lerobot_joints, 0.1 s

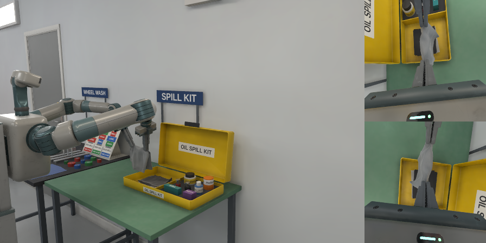R joints 112 39 -111 96 -74 63 -37, 687 -177 238, 19 26 -95, 98 -5 19, 2. L joints 102 21 -97 89 100 -60 -20, 689 -41 242, 19 -41 -89, -98 -8 -17, 3. Torso joints 732. Base. Camera -503 -1559 697, 73 66 -16, 67 -74 -1
{"right_j1.pos": 111.8, "right_j2.pos": 39.2, "right_j3.pos": -111.4, "right_j4.pos": 95.5, "right_j5.pos": -73.6, "right_j6.pos": 62.6, "right_j7.pos": -36.8, "right_grip.pos": 2, "left_j1.pos": 101.7, "left_j2.pos": 21.1, "left_j3.pos": -97.4, "left_j4.pos": 89.3, "left_j5.pos": 99.6, "left_j6.pos": -60.2, "left_j7.pos": -19.8, "left_grip.pos": 2, "t1.pos": 732.3, "forward.pos": 0.0, "left.pos": 0.0, "turn_left.pos": 0.0}

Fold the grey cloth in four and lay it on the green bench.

{"right_j1.pos": 110.2, "right_j2.pos": 40.7, "right_j3.pos": -111.6, "right_j4.pos": 88.6, "right_j5.pos": -73.5, "right_j6.pos": 62.0, "right_j7.pos": -44.5, "right_grip.pos": 0, "left_j1.pos": 100.5, "left_j2.pos": 14.1, "left_j3.pos": -97.6, "left_j4.pos": 79.7, "left_j5.pos": 97.5, "left_j6.pos": -58.7, "left_j7.pos": -21.2, "left_grip.pos": 0, "t1.pos": 732.9, "forward.pos": 0.0, "left.pos": 0.0, "turn_left.pos": 0.0}
